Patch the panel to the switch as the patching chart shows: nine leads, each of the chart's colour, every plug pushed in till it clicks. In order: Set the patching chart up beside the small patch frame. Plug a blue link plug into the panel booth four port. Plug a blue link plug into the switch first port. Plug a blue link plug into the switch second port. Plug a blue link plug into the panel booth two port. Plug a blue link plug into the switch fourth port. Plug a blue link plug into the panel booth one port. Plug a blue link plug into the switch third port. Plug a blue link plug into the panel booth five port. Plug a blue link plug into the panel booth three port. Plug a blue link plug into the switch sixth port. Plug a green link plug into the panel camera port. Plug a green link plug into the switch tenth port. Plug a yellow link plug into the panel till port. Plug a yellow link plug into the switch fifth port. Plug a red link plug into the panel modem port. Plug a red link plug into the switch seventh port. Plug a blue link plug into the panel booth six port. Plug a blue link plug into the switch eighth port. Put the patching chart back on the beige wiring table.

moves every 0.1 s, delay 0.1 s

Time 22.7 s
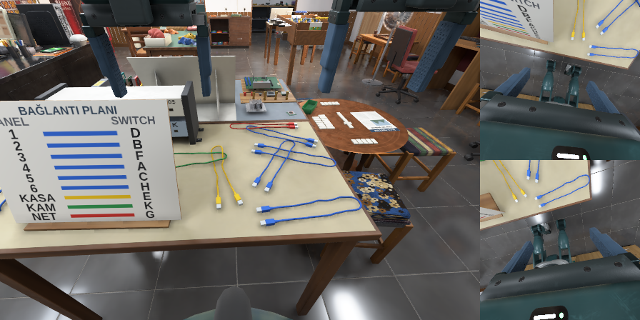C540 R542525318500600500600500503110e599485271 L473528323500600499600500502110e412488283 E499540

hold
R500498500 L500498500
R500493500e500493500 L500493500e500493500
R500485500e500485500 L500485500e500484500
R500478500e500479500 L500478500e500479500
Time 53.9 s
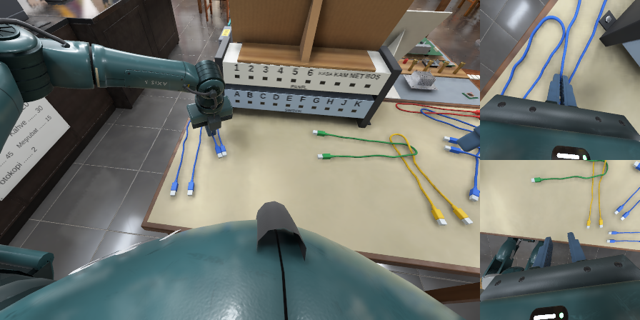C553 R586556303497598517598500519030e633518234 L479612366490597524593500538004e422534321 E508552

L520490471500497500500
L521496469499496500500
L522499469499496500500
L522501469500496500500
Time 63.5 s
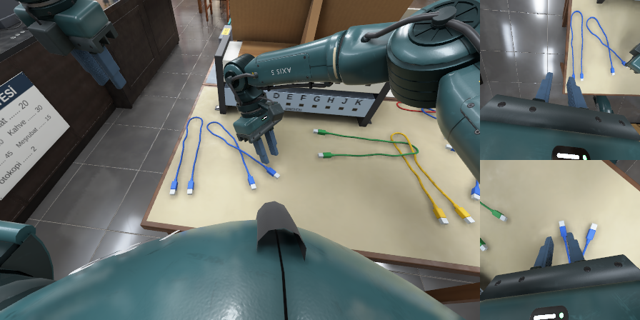C553 R519606334534588467430500428027e553526307 L440554340505599516595500469029e380521288 E508552

R500518493493500493500e486530500
R503518493496500496500
R504515495
R503511497500500499500
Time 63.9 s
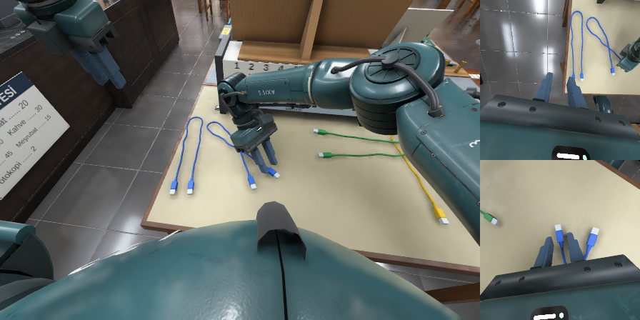C553 R519613331541581459430499428027e547537307 L440554340505599516595500469029e380521288 E508552

R501506499
hold
hold
R500501500500500500473
hold
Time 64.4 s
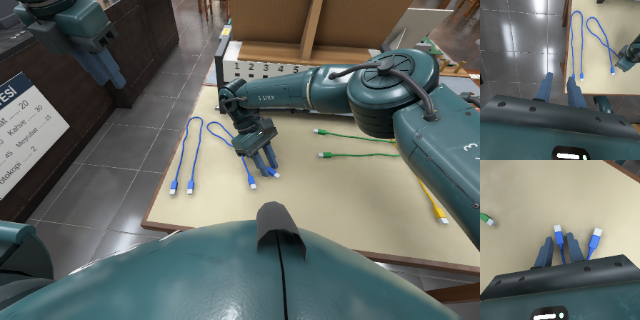C553 R520615331542581459430500428027e547538307 L440554340505599516595500469029e380521288 E508552

hold
hold
hold
hold
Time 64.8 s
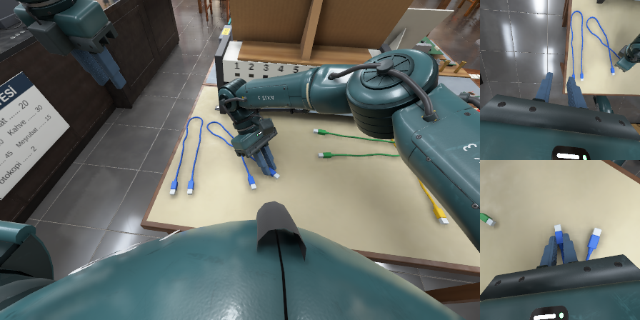C553 R520615331542581459430500428013e547538307 L440554340506599516595500469029e380521288 E508552

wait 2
R500489501 L505503501501492500500
R502478502500502500500 L509507502501483500500
R515474504500507501500 L513510502501474500500
R530477505500513500500 L515512501502469500500
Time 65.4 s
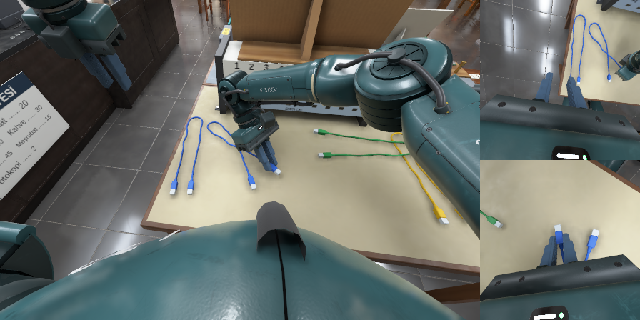C553 R521609331541581458429500430013e548535307 L443556341503598518599500485029e381520289 E508552

R541483506500517500500 L517514501502467500500e513492514
R545488506499519500500 L517514501502466500500
R546493506499519500500 L517513500502466500500
R544495507500519500500 L518513500502466500500
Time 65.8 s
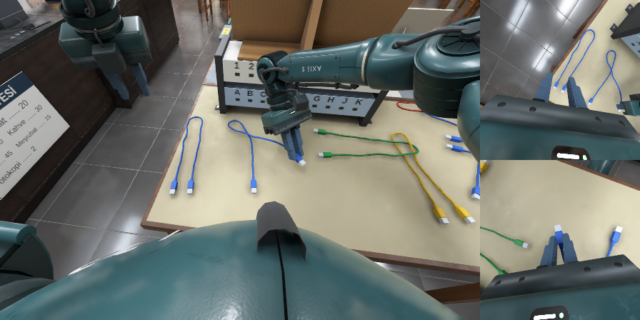C553 R538603334529581449414499449013e563530307 L450561341493598520595500532029e386517295 E508552

R539496506500516500500 L517514500502466501500
R531497504500513500500 L517513500502466501500
R521499503500509500500 L517513499502466501500e526493519
R513500502500505500500 L518514499501465501500e528493519
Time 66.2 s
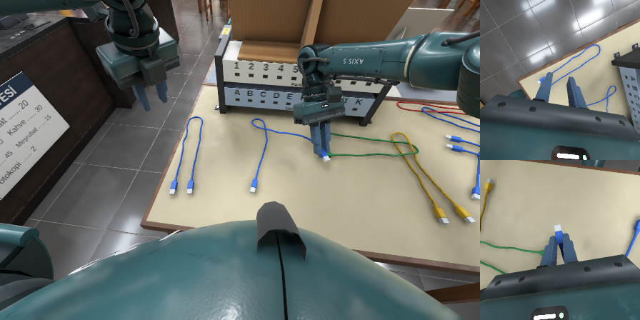C553 R553601336517581444405499470013e576530305 L457567341482597517568500573029e396516304 E508552

R506500501 L518513499501466502500
L518514498501466502500
L518513498501466502500
L519513499500466502500
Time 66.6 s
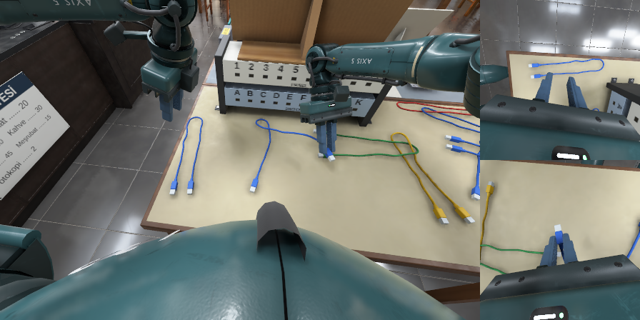C553 R555601336516581444404499472013e578530304 L464573340473596507524500597029e407514311 E508552

L520513499500466502500
R500500500500501500500 L520514498500466502500
L520514498500466502500e522504509
L520514499500466502500e522504508
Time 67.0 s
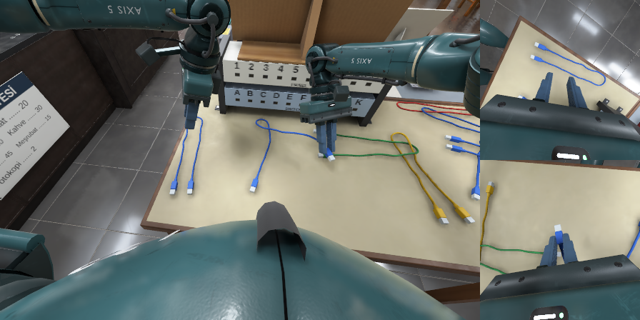C553 R555601336516581444404500473013e578530304 L473578340470595492475500597029e419516317 E508552

L521513500499466501500
L521513499499466501500
L521513499499466501500
L521514499499466501500
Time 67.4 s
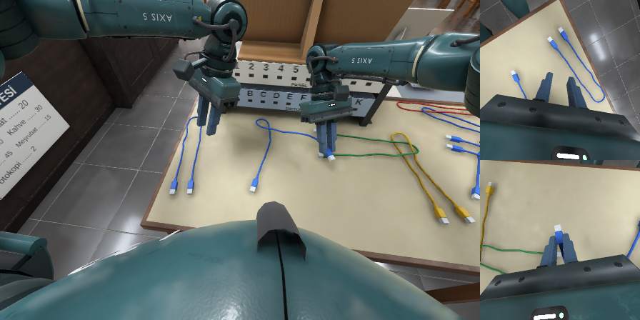C553 R555601336515581443404499473013e578530304 L482584339475594477432500573029e427519320 E508552

L522514500498466501500
L522514501498466501500
L522513502498466501500
L522513503498466500500
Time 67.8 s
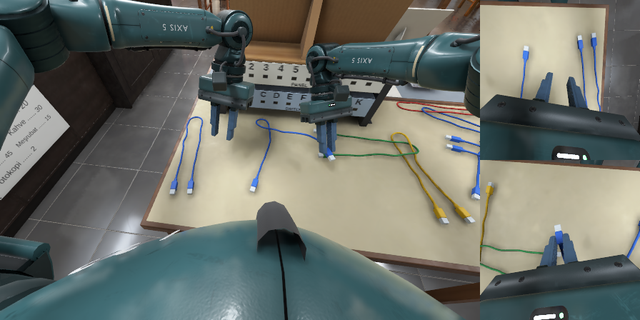C553 R555601336515581444404499473013e578530304 L491590339488593465405500532029e433524322 E508552

L523514505498466499500e505508502
L522515507498467499500
L519520504499473500500
L514525498499482500500
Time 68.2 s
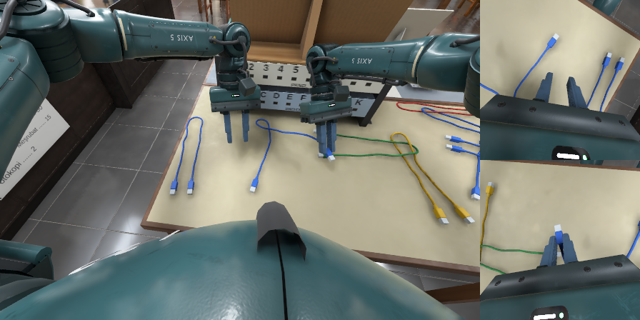C553 R555601336515581444404499473013e578530304 L500596341507592460401500484029e435528323 E508552

L509522496500491500500
L504515496
hold
L499502499
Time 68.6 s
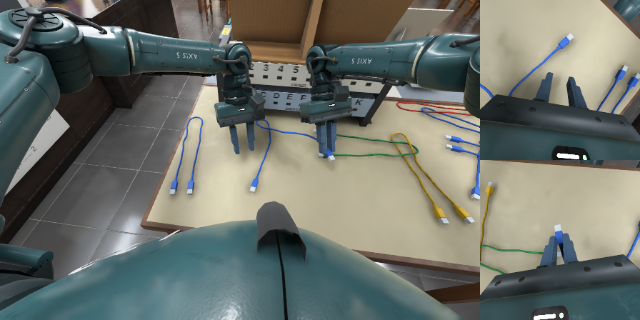C553 R555601336515581443404499473013e578530304 L504604340511591461404500472029e436533324 E508552

hold
L500500500
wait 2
R509500498 L503492496500505500500
R518500497 L506485491500511500500
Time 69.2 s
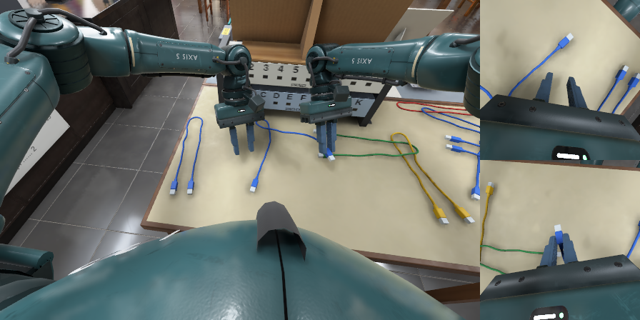C553 R555601336515581443404499473013e578530304 L503604340511592461404500472029e436533324 E508552

R520500497 L512485483500520500500
R514500498 L515490478499528500500
R507500499 L517493476499532500500
L517495476500532500500
